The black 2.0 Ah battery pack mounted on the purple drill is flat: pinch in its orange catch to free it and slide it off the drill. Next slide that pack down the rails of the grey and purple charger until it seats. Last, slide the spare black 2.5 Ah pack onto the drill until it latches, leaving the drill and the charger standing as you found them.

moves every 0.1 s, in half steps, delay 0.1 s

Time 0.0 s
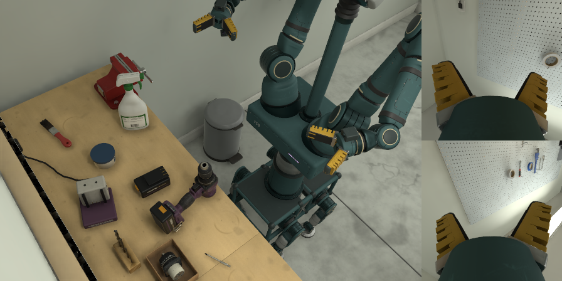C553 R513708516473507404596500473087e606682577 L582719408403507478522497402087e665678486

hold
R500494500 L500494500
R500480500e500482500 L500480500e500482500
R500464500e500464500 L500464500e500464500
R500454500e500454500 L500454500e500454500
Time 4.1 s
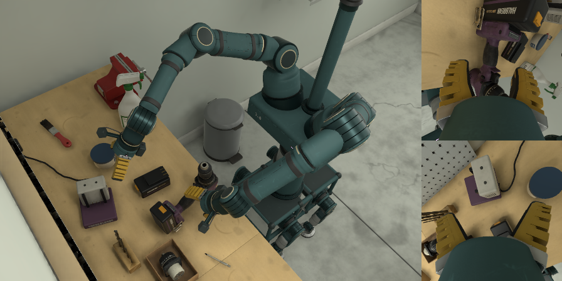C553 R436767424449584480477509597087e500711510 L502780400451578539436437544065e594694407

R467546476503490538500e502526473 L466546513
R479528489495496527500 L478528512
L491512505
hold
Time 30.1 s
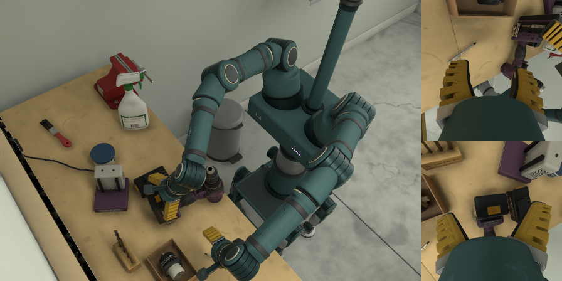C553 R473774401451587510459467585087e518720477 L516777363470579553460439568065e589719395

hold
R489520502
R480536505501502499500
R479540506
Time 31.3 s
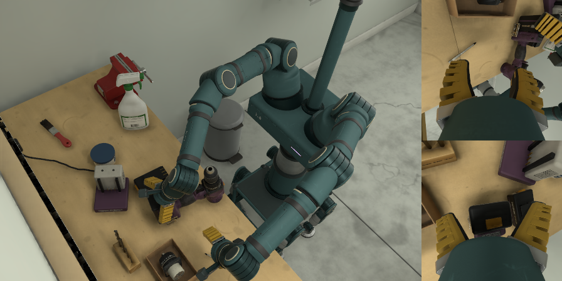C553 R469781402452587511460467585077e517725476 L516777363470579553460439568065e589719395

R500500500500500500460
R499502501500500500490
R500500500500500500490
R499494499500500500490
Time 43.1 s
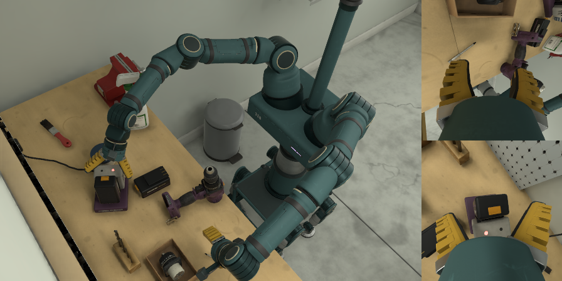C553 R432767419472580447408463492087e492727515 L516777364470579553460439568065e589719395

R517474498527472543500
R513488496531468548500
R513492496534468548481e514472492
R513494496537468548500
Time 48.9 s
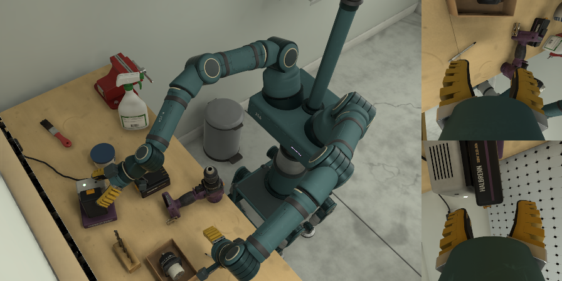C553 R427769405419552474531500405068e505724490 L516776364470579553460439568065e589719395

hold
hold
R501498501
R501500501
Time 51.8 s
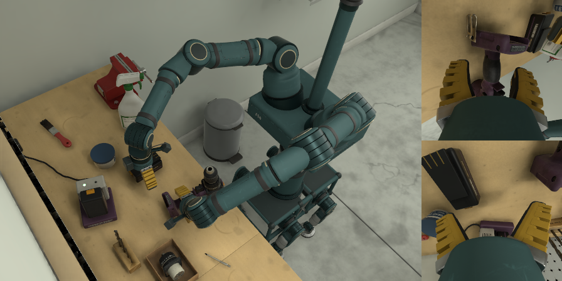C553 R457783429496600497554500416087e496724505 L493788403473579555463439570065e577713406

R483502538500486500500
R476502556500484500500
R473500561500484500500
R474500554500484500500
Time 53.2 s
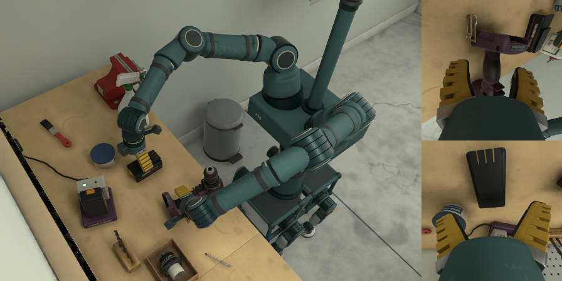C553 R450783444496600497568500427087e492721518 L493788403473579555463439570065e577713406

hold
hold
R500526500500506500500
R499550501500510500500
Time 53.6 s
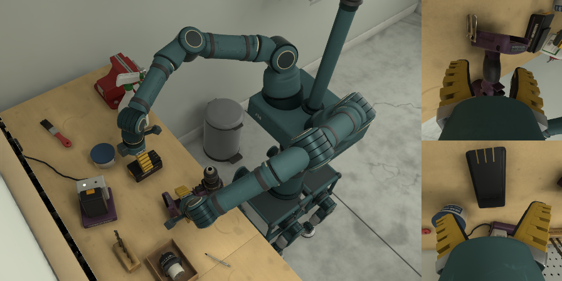C553 R449784444496600497568500426087e492722518 L493788403473579555463439570065e577713406

R499564501500510500500e490534498
R497560500
R499550499
R499540499
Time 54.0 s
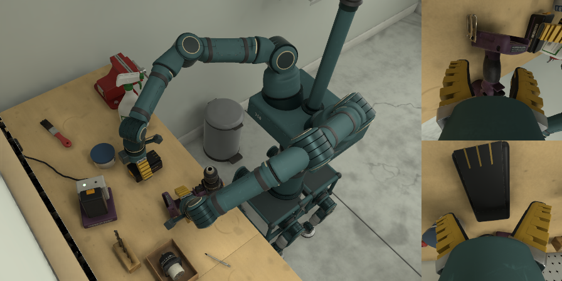C553 R449796444496600497564500423087e491727517 L493788403473579555463439570065e577713406

R499528499
R500522500
R499510501
hold
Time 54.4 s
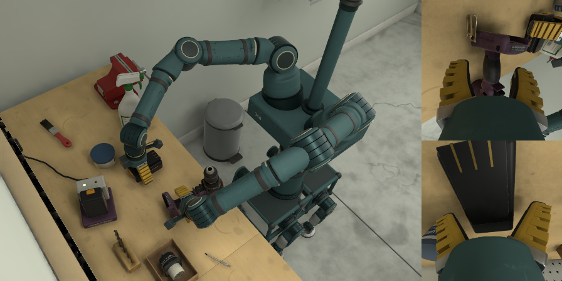C553 R449802443496600497564500423087e490731516 L493788403473579555463439570065e577713406

R500500500
R500500500500500500460
R500500500500500500460
R500500500500500500460
hold
R500500500500500500460
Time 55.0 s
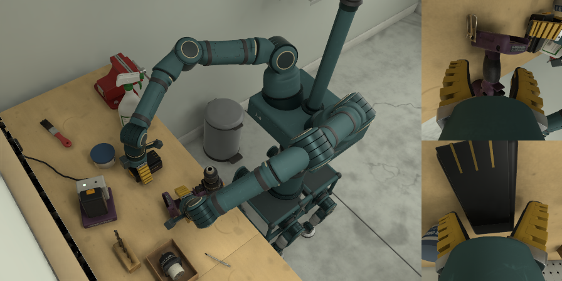C553 R449802444496600497564500423076e490731516 L493788403473579555463439570065e577713406

R500500500500500500490
R500498500500500500490
R500498500500500500490
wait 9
R500482500496502504500 L491522517
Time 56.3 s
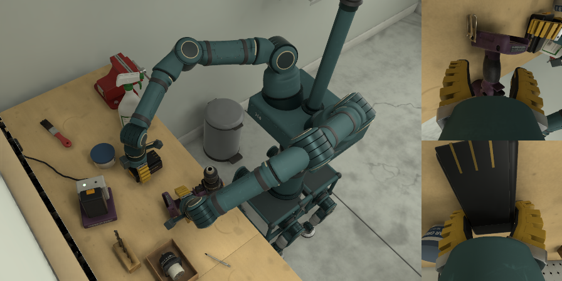C553 R449802444496600497564500423063e490731516 L493788403473579555463439570065e577713406

R500466500491504511500 L483544532
R500456500484508521500 L480554540
R500456500481512526500 L486544532
R500460500478514529500e509446541 L491530522
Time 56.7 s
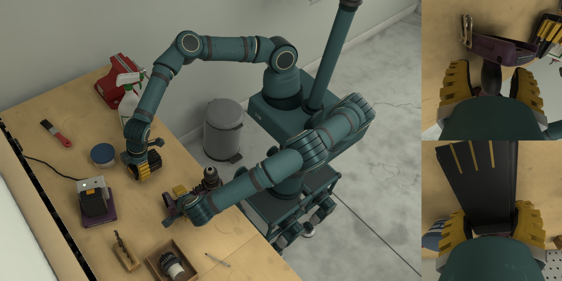C553 R449797443487599491561500421063e491725520 L490795408473579555463439570065e574717407

R500464500476514533500 L495518513500500500460
R500470500476514536500 L497512508500500500460
R499472501479514536500 L498506504500500500460
R500474500480514535500
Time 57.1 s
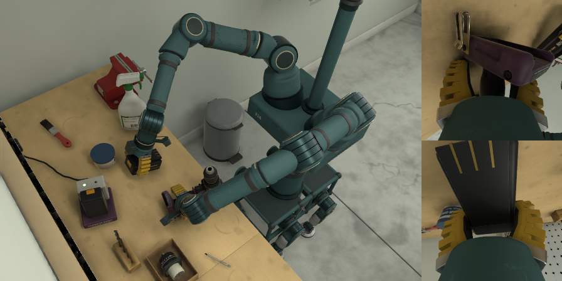C553 R448790443463590477553500415062e493713527 L489799412473579555462439570065e572719407

R500476500479514536500e516470502 L499502501501500501460
R500478500480514538500 L500510500500500500467
R500480500482514536500 L499516501
R499482499482514539500 L499516501
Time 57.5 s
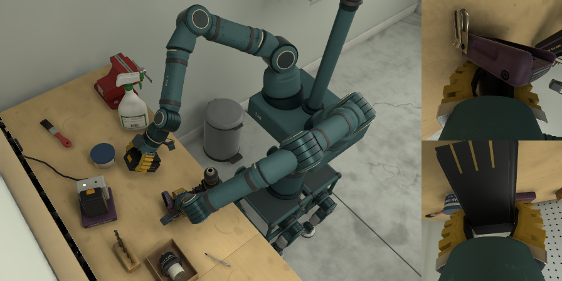C553 R448786444439573470544500410062e497706528 L489799412473579555463439570031e572719407

R497486497483514540500
R497488497485514539500
R497490497485514539500e488532481
R499494499486514541500
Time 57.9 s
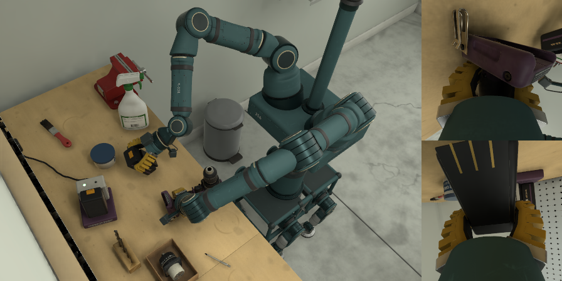C553 R448783444418549470535500406062e496708525 L488800412473580554462439570030e571719408

R499498499487514542500
R499498499489514541500
R499500499490514539500e499536452
R499508499492514538500e506532442
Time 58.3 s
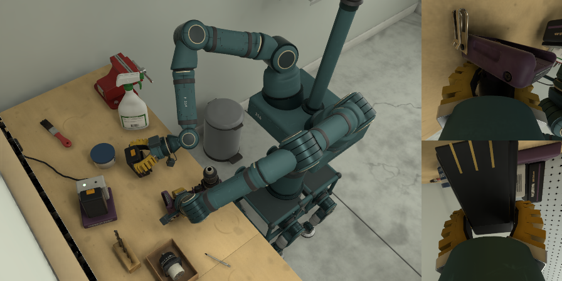C553 R448782444405521475525500403062e494716519 L488800412473579555462439570030e571719408

R499514499495512532500e513526435
R500520497495508521500e514520445
R500524500498504513517e513514458
R499518501500502506500e508508476
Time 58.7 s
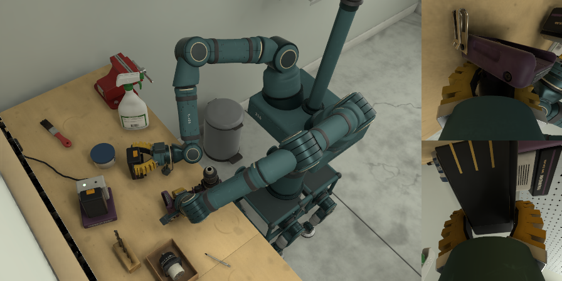C553 R448784443402497483517500402062e496722507 L488800412473579555462439570030e571719408

R497508500
hold
hold
hold
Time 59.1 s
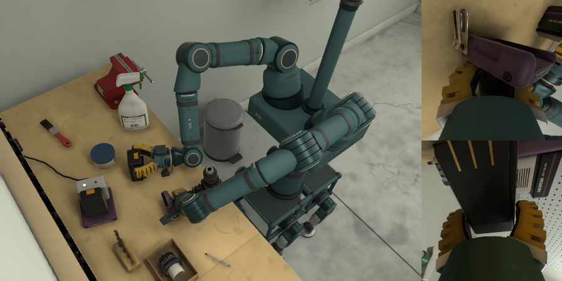C553 R448786444402494484516500401080e497723504 L488800412473579555462439570030e571719408

R500502500500500497500
R506498500502498482500e513464502
R513494502503498465500
R516488502504498452500
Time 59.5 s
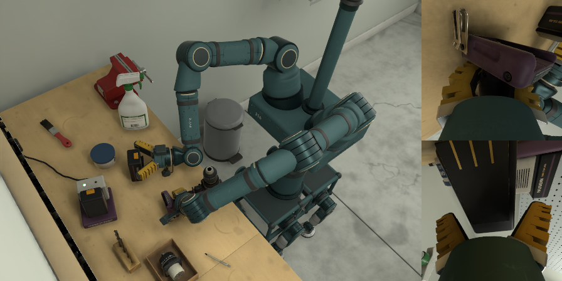C553 R449786444401499483517500401087e498721504 L488800412473579555462439570030e571719408

R510488505505498446500
R504484504503496442500
R501484501505496441500
R499484499506496442500
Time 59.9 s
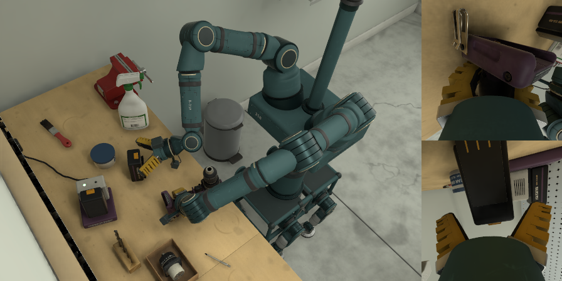C553 R451783445408534482518496402087e500707513 L488800412473579555462439570030e571719408

R494486500505496444500
R490486498503496442500
R487490498505496444500
R486496497505496444500e484514524
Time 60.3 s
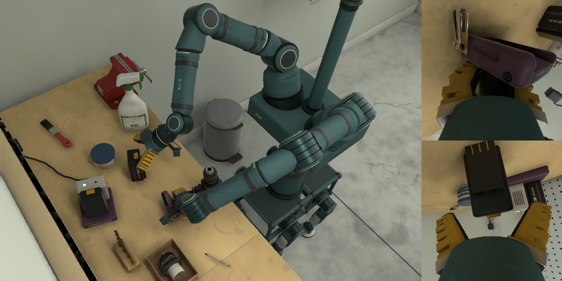C553 R451780445430568481518492402087e503699521 L488800412473579555462439570030e571719408

R487500495503496442500e471536522
R489508497505496446500
R493510496503496453500
R497510497502496470500
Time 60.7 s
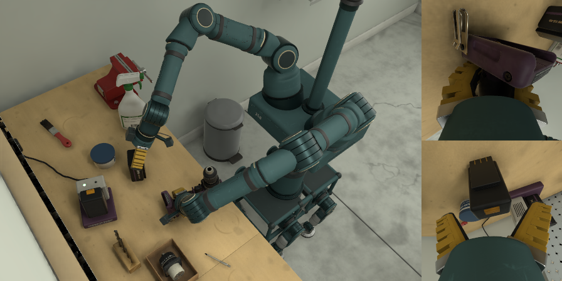C553 R448779444461590482517487402087e498704525 L488800412473579555462439570030e571719408

R499506499
hold
hold
hold
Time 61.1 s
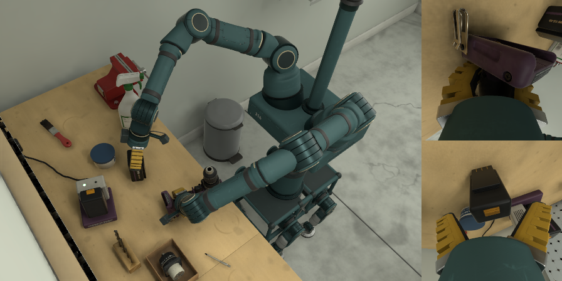C553 R448780444474595482517486402087e496709525 L488800412473579555462439570030e571719408

hold
R496506498
hold
hold
hold
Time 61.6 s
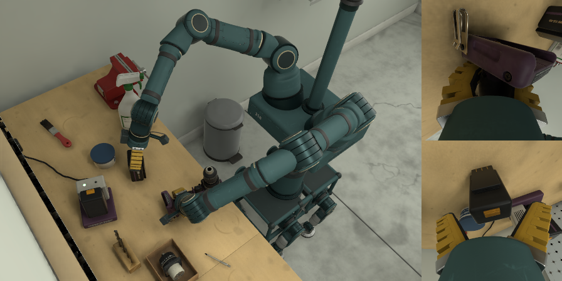C553 R448780444474595482517486402087e496709525 L488800412473579555462439570030e571719408

R496512496
R495522494500500500460
R495520494500500500460
R497506497500500500460
R499500499500500500460
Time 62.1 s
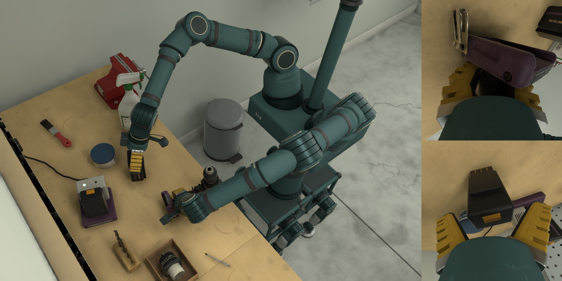C553 R447783443474595482517486402085e495711524 L488800412473579555462439570030e571719408

R499500499500500500460
R497500497500500500490
R499496499500500500490
R499474499500500500490
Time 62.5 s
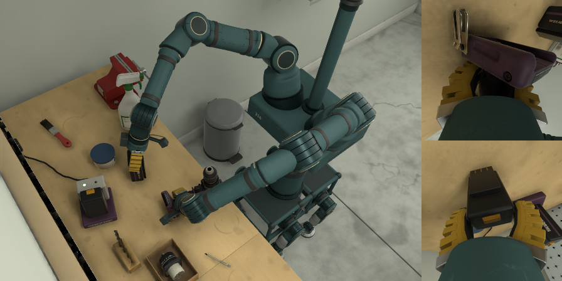C553 R447784443474595482517486402063e495711523 L488800412473579555462439570030e571719408

R499450496
R500424486500498500500
R504414475
R506412451499496496500
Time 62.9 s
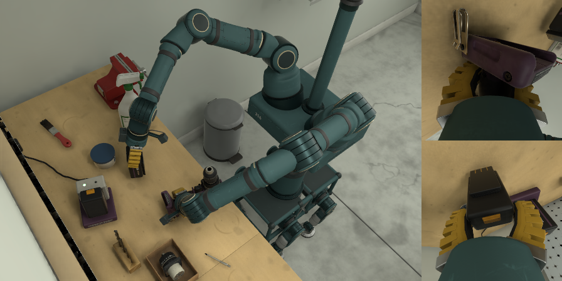C553 R447775442474595482517486402063e497708524 L488800412473579555462439570030e571719408

R508426430496492493500
R511448413496490490500
R517460402493488490500
R522474397493488490500
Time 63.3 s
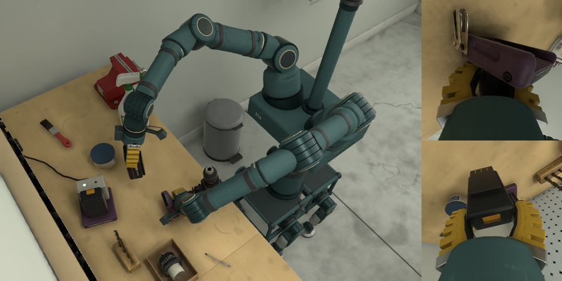C553 R449759430479595479521483404063e499708513 L488800412473579554462439570030e571719408

R526482396493488490500
R533496403495488489500
R539506419493490490500
R543512446493492493500
